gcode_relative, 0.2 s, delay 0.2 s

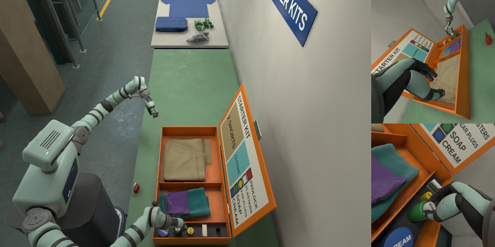R 647 -182 105, 2 1 -100, 100 1 2, 18, tips 13 23 105, 17 54 105, 3 55 105. L 490 418 242, 16 -20 -97, -62 74 -26, 32, tips 13 -17 104, 18 -62 105, 3 -62 105. Base. Camera 677 -549 1238, 1 67 -74, 100 0 0

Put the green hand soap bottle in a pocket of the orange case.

T1 G91 G1 X0.2 Y-0.1 Z-4.9 A0.0 B0.0 C0.0 S3.6
T2 G91 G1 X0.0 Y0.0 Z0.0 A0.0 B0.0 C0.0 S32.3
